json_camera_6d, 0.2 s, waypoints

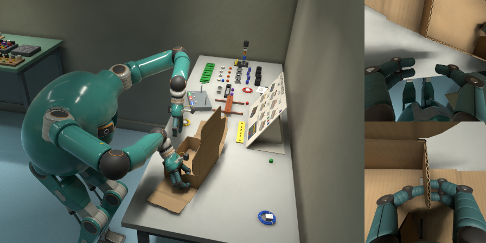R 23 259 1348, 51 85 13, -42 38 -83, 0, tips 0 -9 129, 12 7 131, -12 7 125. L -26 60 1534, -3 96 28, -15 27 -95, 36, tips 0 27 129, 12 -26 130, -12 -26 130. Base. Camera 943, 3 -85 -53
{"right": {"position": [0.023, 0.259, 1.348], "rotation": [0.753, -0.365, -0.548, -0.419, 0.378, -0.826], "gripper": 0.000, "thumb": [0.000, -0.009, 0.129], "index": [0.012, 0.007, 0.131], "middle": [-0.012, 0.007, 0.125]}, "left": {"position": [-0.026, 0.060, 1.534], "rotation": [0.988, 0.073, -0.134, -0.149, 0.270, -0.951], "gripper": 0.036, "thumb": [0.000, 0.027, 0.129], "index": [0.012, -0.026, 0.130], "middle": [-0.012, -0.026, 0.130]}, "base": [0.000, 0.000, 0.000]}

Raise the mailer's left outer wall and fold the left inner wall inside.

{"right": {"position": [0.020, 0.273, 1.354], "rotation": [0.752, -0.371, -0.546, -0.422, 0.365, -0.830], "gripper": 0.000, "thumb": [0.000, 0.004, 0.121], "index": [0.012, -0.004, 0.124], "middle": [-0.012, -0.002, 0.124]}, "left": {"position": [0.003, 0.029, 1.565], "rotation": [0.963, 0.140, -0.232, -0.261, 0.249, -0.933], "gripper": 0.036, "thumb": [0.000, 0.028, 0.130], "index": [0.012, -0.026, 0.131], "middle": [-0.012, -0.027, 0.131]}, "base": [0.000, 0.000, 0.000]}
